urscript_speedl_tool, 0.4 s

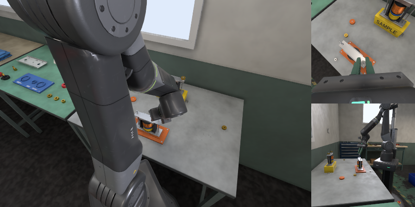R 15 544 439, -19 84 51, 94 0 34, 14. Base. Head -27 47. Camera 1508, 0 73 69, 100 0 0

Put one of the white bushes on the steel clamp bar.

speedl(in_tool([-0.017, 0.001, 0.040, 0.01, 0.00, -0.01]), a=5)
rq_move(255)
set_base([0.000, 0.000, 0.000])
set_head([0.00, 0.00])
